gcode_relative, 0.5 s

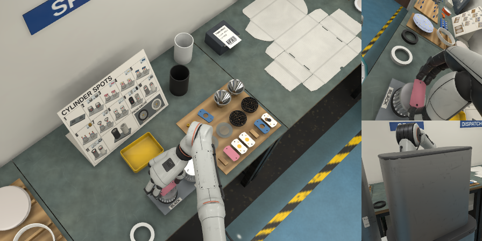R 448 -223 106, -1 2 -100, 28 96 1, 66, tips 22 22 177, 34 109 178, 9 109 178, -15 61 79, -31 60 72. Base. Camera 156 124 1566, 27 -36 -89, -75 -66 4

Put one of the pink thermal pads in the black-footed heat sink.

G91 G1 X0.8 Y-0.9 Z-2.1 A0.0 B0.0 C0.0 S51.1
